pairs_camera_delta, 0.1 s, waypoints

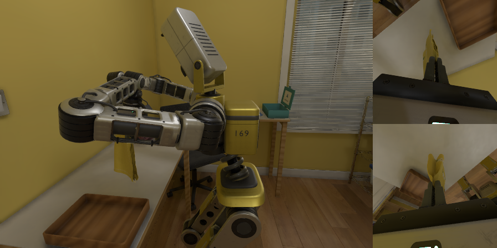R -275 27 859, 3 100 8, 79 -7 61, 4. L -215 47 782, -17 93 33, -79 7 -60, 4. Base. Camera 1302, -4 -96 -29

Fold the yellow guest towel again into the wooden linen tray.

R: position x=+4 y=+3 z=-11 rotation rx=-0.3 ry=+3.2 rz=+1.2 grip=-3 | L: position x=-1 y=+4 z=-14 rotation rx=-0.3 ry=+2.8 rz=+1.0 grip=+1 | base forward=+0 left=+0 turn_left=+0.0
